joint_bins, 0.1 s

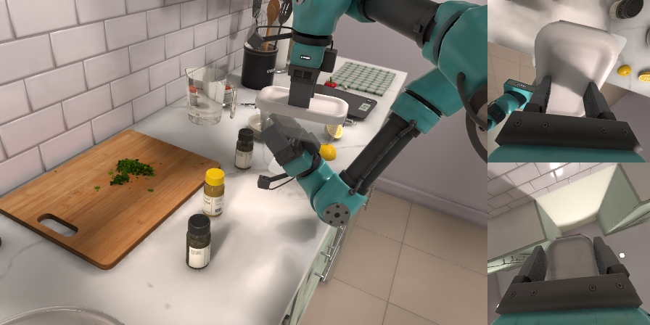R joints -16 46 114 -13 -107 -19, 693 -89 210, 69 18 70, -26 97 1, 77. L joints -39 51 50 -15 94 54, 652 -100 281, -2 1 -100, 24 -97 -2, 56. Camera 415 563 566, 39 -74 -54, -85 -51 10

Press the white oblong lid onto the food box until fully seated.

128 128 128 128 128 128 254 128 128 128 128 128 128 157
